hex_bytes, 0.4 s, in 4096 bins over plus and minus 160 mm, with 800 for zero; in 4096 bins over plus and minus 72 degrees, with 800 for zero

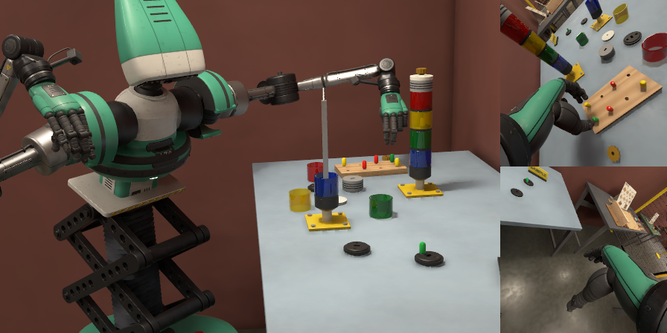R -366 300 1265, 0 100 0, 73 0 -68, 96, tips 15 -12 123, 21 106 124, 4 106 125, -13 107 122, -28 104 102. L 393 483 1970, 0 100 0, 3 0 100, 42, tips 15 -18 125, 24 -75 125, 7 -75 125, -10 -40 66, -22 -39 60. Base. Camera 580, -1 27 96, 100 6 0

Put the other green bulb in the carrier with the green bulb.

8008008008008008000008008008008008008008008008008008008008008008007A688892F800800800901800800800800800800800800800800800800800800800800800800
